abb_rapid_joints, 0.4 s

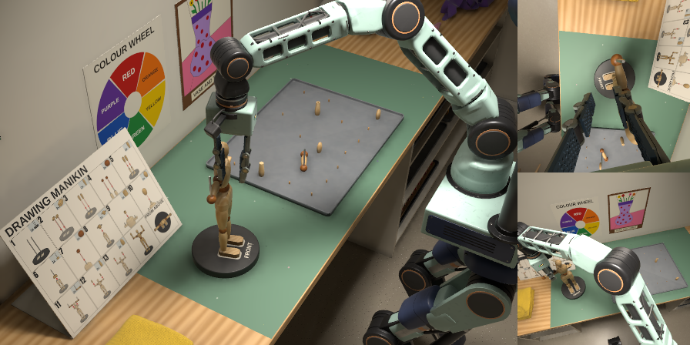R joints -20 38 37 67 -22 80 124, 473 382 327, 1 1 -100, 94 35 1, 34. Torso joints 331. Base. Camera -173 1364 1339, 38 -65 -65, -86 -51 0
MoveAbsJ [-20.1,38.4,36.6,67.4,-22.4,80.1,123.8], vmax, fine, tool0;
g_MoveTo 33.8;
Set_torso [331.4];
Set_base [0.0,0.0,0.0];

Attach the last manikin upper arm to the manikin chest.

MoveAbsJ [-8.7,27.7,36.8,88.8,-18.4,69.2,117.8], vmax, fine, tool0;
g_MoveTo 36.8;
